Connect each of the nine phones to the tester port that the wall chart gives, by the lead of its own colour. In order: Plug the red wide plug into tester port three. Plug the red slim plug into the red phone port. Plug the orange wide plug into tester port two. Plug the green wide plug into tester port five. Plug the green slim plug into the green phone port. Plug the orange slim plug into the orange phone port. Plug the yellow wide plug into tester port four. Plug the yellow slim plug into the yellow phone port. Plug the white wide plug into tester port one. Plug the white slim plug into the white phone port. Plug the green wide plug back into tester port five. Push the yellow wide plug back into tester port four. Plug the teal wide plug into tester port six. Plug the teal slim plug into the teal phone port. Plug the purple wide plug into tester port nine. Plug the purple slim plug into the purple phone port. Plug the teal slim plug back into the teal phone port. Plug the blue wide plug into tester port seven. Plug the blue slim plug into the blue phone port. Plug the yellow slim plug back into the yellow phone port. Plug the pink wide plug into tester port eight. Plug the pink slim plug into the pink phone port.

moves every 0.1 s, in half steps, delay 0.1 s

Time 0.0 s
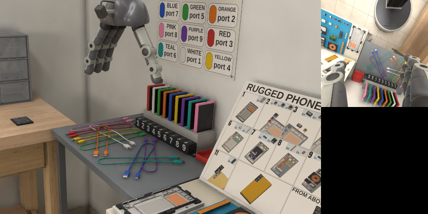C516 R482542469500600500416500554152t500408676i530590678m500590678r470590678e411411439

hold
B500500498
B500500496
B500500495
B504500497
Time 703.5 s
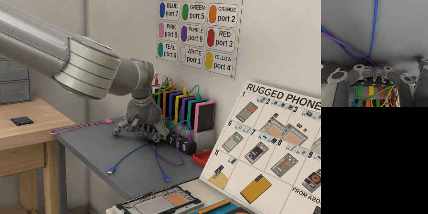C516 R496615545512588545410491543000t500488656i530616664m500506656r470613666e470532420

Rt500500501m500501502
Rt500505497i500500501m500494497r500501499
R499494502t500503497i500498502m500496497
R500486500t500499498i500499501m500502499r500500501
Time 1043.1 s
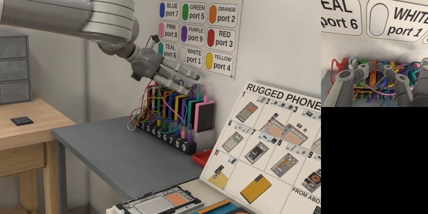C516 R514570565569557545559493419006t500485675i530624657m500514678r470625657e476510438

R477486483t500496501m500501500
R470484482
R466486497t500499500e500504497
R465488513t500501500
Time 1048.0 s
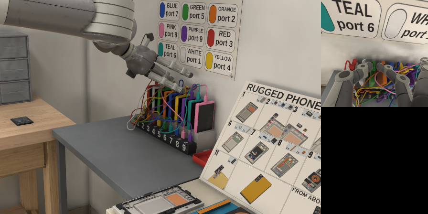C516 R508569571569557545559492419009t500483676i530622659m500515678r470624658e476510445

R472484484t500499500m500501500
R464486493t500501500m500499500
R461488506e498504511
R460492519
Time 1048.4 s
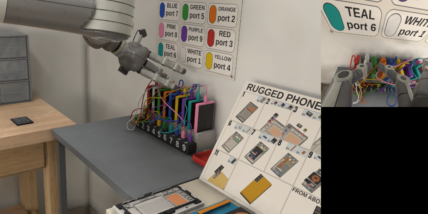C516 R501565569569557545559493419012t500481676i530624657m500517678r470625657e476508443

R464496524
R470498529
R477500533
R481502531e493508533
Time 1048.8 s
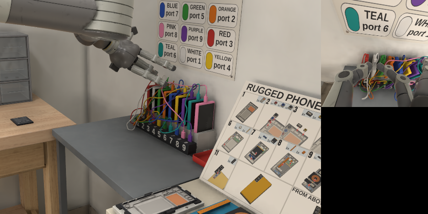C516 R494564574569557545559492419010t500482676i530624657m500516678r470625657e475509449

R484502528e493508526
R491500516e495508515
Re499500504
hold
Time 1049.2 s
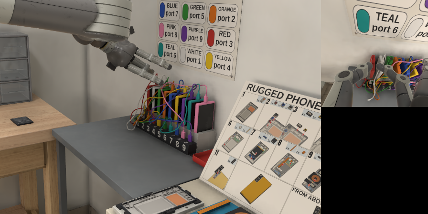C516 R491565579569557545559492419010t500482676i530624657m500516678r470625657e474510455

hold
R509504508t500501500m500499500
R520508517
R523508520
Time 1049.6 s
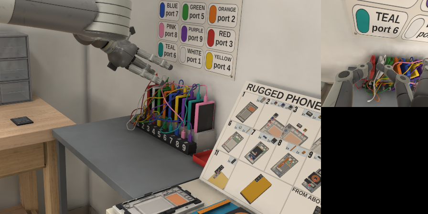C516 R493565580569557544559492419009t500483676i530624657m500515678r470625657e474510456

R521506518
R518502516e498506506
R516502512
R513504509
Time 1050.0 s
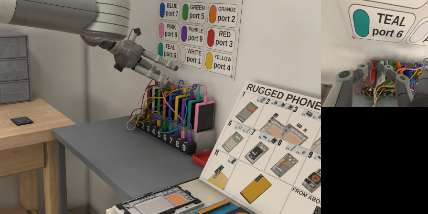C516 R497566584569557544559492419008t500483676i530624657m500515678r470625657e473510459

R510506506
hold
hold
hold
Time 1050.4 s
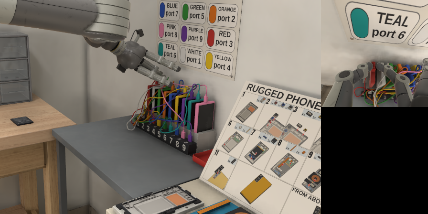C516 R499567585569557545559492419008t500483676i530624657m500515678r470625657e472511460

R502500501t500501500m500499500
R505502504t500504499i500499501m500494498r500498502
Rt500502500i500501500m500498500r500500501
Rt500504499i500498502m500494498r500498501
R498502499t500500501i500499500m500501500r500500499
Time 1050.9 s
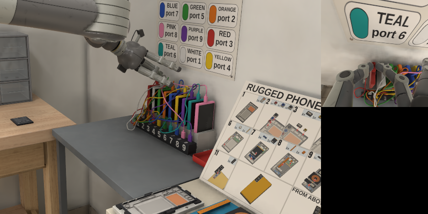C516 R500568586569557545559492419003t500486676i530625657m500512678r470624657e472511460

R498506499i500500499r500502498
R500506500t500499500i500504496m500502501
R500508500i500503497r500505496
R500508500r500504496
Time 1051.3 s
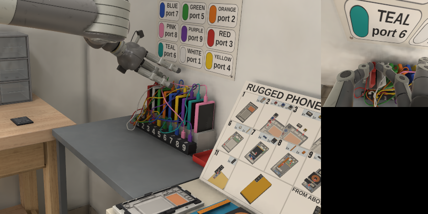C516 R499568586569557545559492419003t500486676i530620661m500513678r470622660e472511460

R500508500r500502498
R500510500i500503497m500499500
R500512500i500503497
R498512499i500503497
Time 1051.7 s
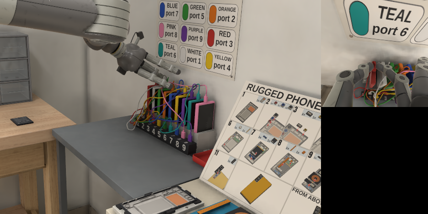C516 R499569586569557545559492419005t500485676i530618662m500514678r470625657e472512460

R498514499i500503497m500498500
hold
R502506501i500505496m500496499
Rt500502500i500506495m500495499
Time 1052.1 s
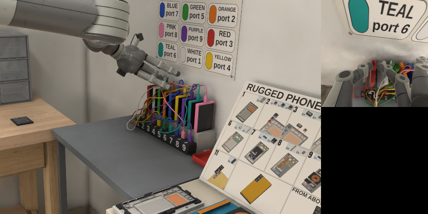C516 R499571586569557545559492419008t500484676i530616665m500515679r470625656e472512460

Ri500505496
R500500500t500503500i500505496m500494498
Ri500505496m500494498
R502502501t500504499i500505496m500493497
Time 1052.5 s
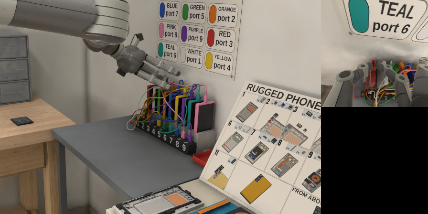C516 R499571586569557545559492419008t500483677i530620661m500515679r470625656e472512460

hold
R500500500m500492497
Rt500505498i500502498m500492497
hold
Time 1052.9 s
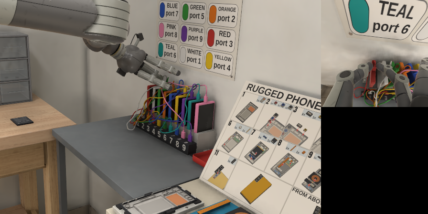C516 R499571586569557545559492419008t500484677i530623659m500515679r470625656e472512460

Rm500491496
hold
R500502500t500500498m500496496
R500504500t500499498
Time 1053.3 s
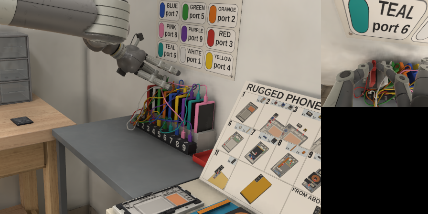C516 R499571586569557545559492419007t500484677i530623659m500515679r470625656e472512460

Rt500499498m500497497
hold
Rt500500499
Rm500498499
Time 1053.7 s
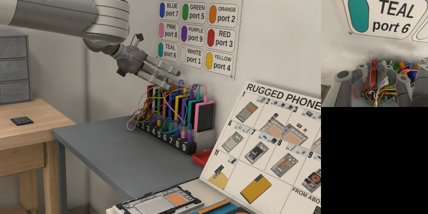C516 R499571586569557545559492419009t500482675i530623659m500514677r470625656e472512460

R502498501t500501500i500501499r500499501
R502490501t500504499i500498501m500495498r500494505
R500484500t500507498i500495504m500490497r500493506
R500482500t500508497i500492506m500489496r500493506
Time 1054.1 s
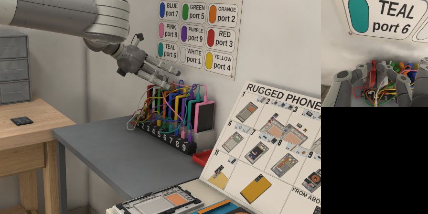C516 R499570586569557545559492419009t500482675i530621660m500514676r470624658e472511460

R500488500t500503499i500493505m500496499r500492506
Rt500501500i500497502m500501501r500492506
Rt500499501i500503498m500503502r500492506
Rt500500501i500507495m500502501r500494504
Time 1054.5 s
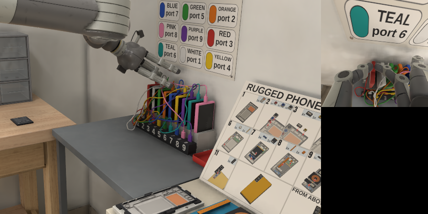C516 R499568586569557545559492419002t500484674i530607671m500510676r470614666e472510460

Rt500498501i500509494m500504501r500499500
Rt500500501i500509493m500501500r500505496
Rt500503499m500495499
R501500498t500508497i500502499m500489496r500501500
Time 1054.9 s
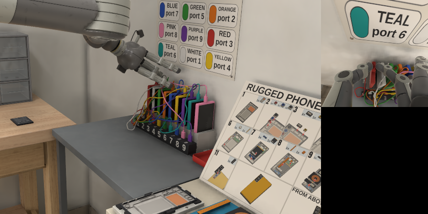C516 R499568586569557545559492419007t500483675i530615665m500513677r470610668e472510460

Rt500502500i500507493m500500501r500512491
Rt500503499i500505496m500498499r500509493
Rt500505499i500499500m500494498r500499500
Rt500504499i500495504m500495499r500492506
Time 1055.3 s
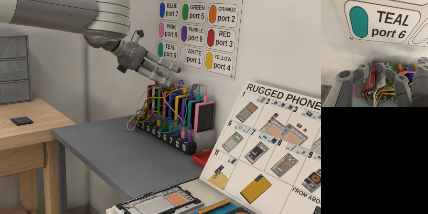C516 R500568586569557545559492419002t500485675i530619662m500510677r470621660e472510460

Ri500493505m500495499
Ri500496503m500497499r500492505
Ri500500499r500492505
Rt500503499i500504497m500499499
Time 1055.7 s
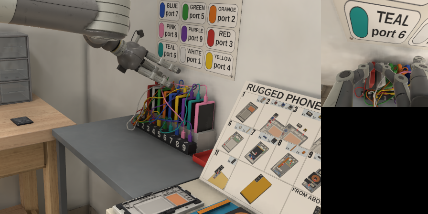C516 R500568586569557545559492419001t500485675i530609669m500509677r470612667e472510460

Ri500506496m500499500r500498501
Ri500507495r500501500
Ri500507495r500502499
R500502500r500502499
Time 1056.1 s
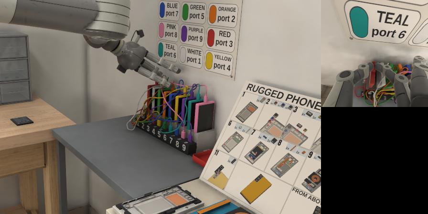C516 R500568586569557545559492419001t500486675i530612668m500510677r470608670e472510460

R500506500
R500508500r500501499
R500508500
R497510500
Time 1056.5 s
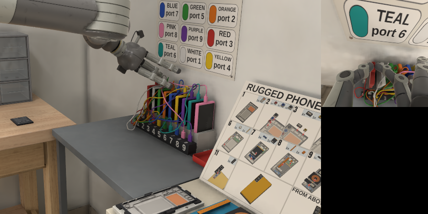C516 R500568586569557545559492419001t500486675i530616665m500510677r470609669e472510460

R497512500
R498514499m500497499
R500514500
R500514500r500499501
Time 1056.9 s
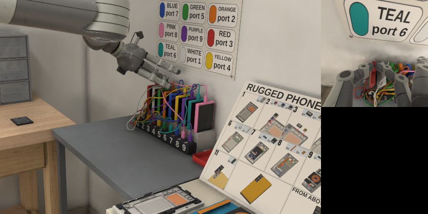C516 R499569586569557545559492419001t500486675i530616664m500511677r470610668e472511460

R500516500i500499500
Rm500496498r500498501
Ri500499501m500495498r500497502
Rt500503499i500493504m500494498r500496502
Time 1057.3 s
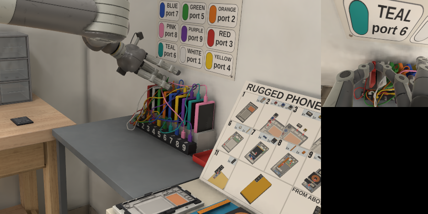C516 R499570585569556545559493419001t500487675i530614665m500512677r470609669e472511460

Rt500505499i500492505m500491497r500494503
Rt500506498i500495503m500490496r500493504
Ri500502499r500493504
R500516500t500505498i500505497r500493503
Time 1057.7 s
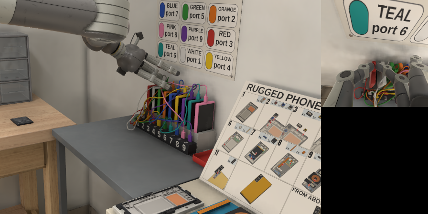C516 R499570586569556545559493419001t500487675i530604673m500512677r470603672e472511460

Ri500504497m500491497r500495502
R500518500
hold
Rt500504499i500496502r500498501
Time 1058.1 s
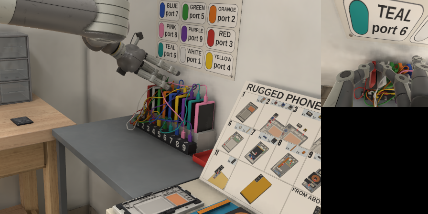C516 R499570585569556545559492419001t500487675i530607671m500512677r470597675e472511460

Ri500494503
hold
Ri500496502
R500512500t500501499i500505497m500495498r500505498e500508497
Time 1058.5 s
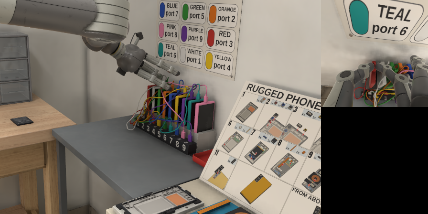C516 R499570585569556545559492419001t500487675i530602673m500512677r470596675e472511460

R500508500t500497501i500516490m500501500r500516491e500508497
R500506500t500494501i500520486m500505501r500524485
R500506497t500494501m500506501r500517489
R494498495t500494501i500509492m500505501r500513490
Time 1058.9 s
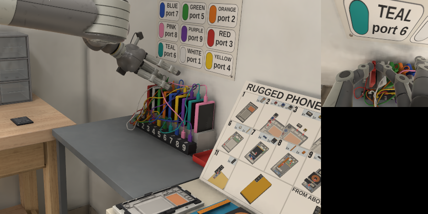C516 R499570585569557545559492419005t500485675i530615665m500513677r470611667e472512460

R486488488r500507494
R476482482t500499500m500501500
R468484475m500499500
R463488466503500497500t500501500m500499500e508502470
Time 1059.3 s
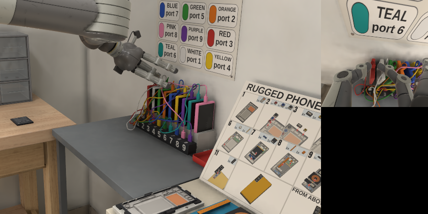C516 R496568583569557545559492419015t500480676i530624657m500518678r470623658e473510458

R458492454507500492500e508512460
R455494442509500489500e507520456
R454498437509500489500e505528451
R457506434510500488500
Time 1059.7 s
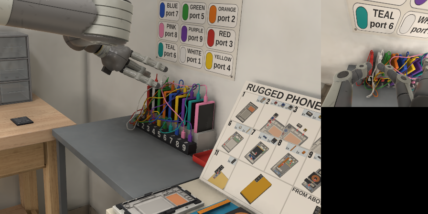C516 R487565573571552548559493419013t500480676i530624657m500517678r470624657e475512450

R464512432513500485500
R478520428514500483500
R490530426516500482500
R497536426516498482500
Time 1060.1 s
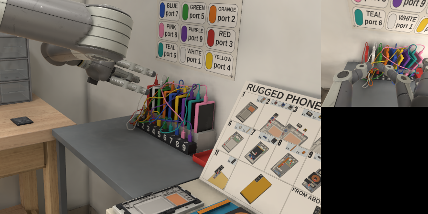C516 R479567558575539553559495419013t500481676i530624657m500517678r470624657e475519438

R499536431514498483500
R499528443513500488500
R499520462511500491500
R500512482
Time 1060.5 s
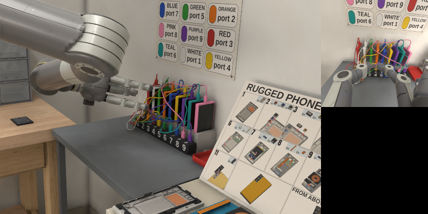C516 R479574543579524557559497420013t500481676i530624657m500517678r470624657e474523425

hold
hold
R500500500
R497502495t500495500m500505500
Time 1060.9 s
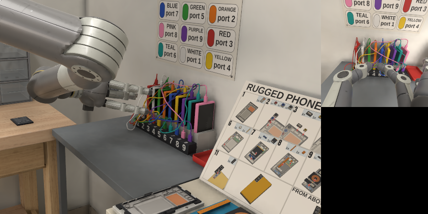C516 R479575540579521558559497420013t500481676i530624657m500517678r470624657e473524423

R485510477t500487500m500513500
R476518458497500503500t500482500m500518500
R471524448t500486500m500514500
R472534447497500503500
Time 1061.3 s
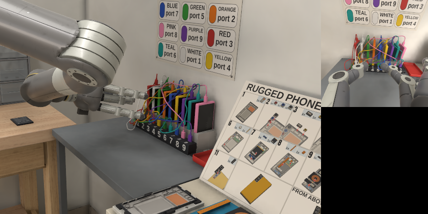C516 R475578534579523557559497420039t500468676i530624657m500531678r470624657e472525420

R481546455496502505500
R490554462496502505500
R494552471497500503500
R495540478497500503500
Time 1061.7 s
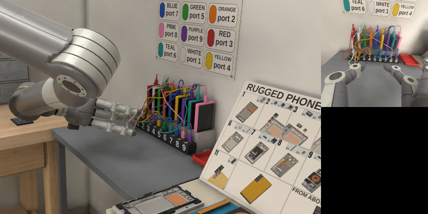C516 R471589524578526556559497419049t500463676i530624657m500535678r470624657e470529413

R498522487
hold
hold
hold
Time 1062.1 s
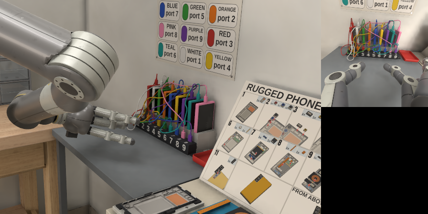C516 R470593522578527556559497419049t500463676i530624657m500536678r470624657e470530412

R500500500
hold
hold
hold
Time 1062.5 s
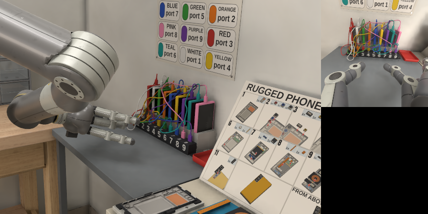C516 R470593522578528556559497419049t500463676i530624657m500536678r470624657e470530412

hold
hold
hold
hold
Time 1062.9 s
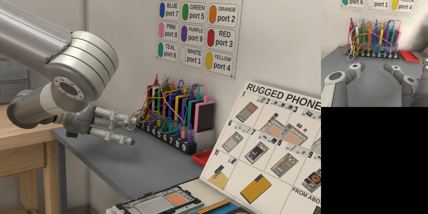C516 R470593522578528556559497419049t500463676i530624657m500536678r470624657e470530412

done
